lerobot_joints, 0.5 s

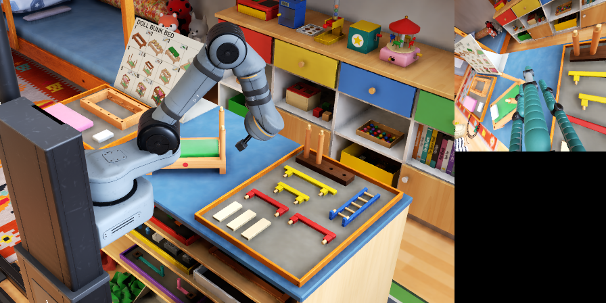R joints 12 31 29 133 -77 -70 39, 599 -41 203, 62 60 -51, 70 -72 1, 41. Torso joints 735. Base. Camera -578 -1011 1106, 61 57 -55, 69 -73 1
{"j1.pos": 11.6, "j2.pos": 31.0, "j3.pos": 29.2, "j4.pos": 133.5, "j5.pos": -77.3, "j6.pos": -70.3, "j7.pos": 39.0, "grip.pos": 32, "t1.pos": 734.9, "forward.pos": 0.0, "left.pos": 0.0, "turn_left.pos": 0.0}

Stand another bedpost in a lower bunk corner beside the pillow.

{"j1.pos": 2.6, "j2.pos": 35.6, "j3.pos": 32.3, "j4.pos": 128.6, "j5.pos": -48.1, "j6.pos": -58.0, "j7.pos": 34.9, "grip.pos": 32, "t1.pos": 734.9, "forward.pos": 0.0, "left.pos": 0.1, "turn_left.pos": 0.0}
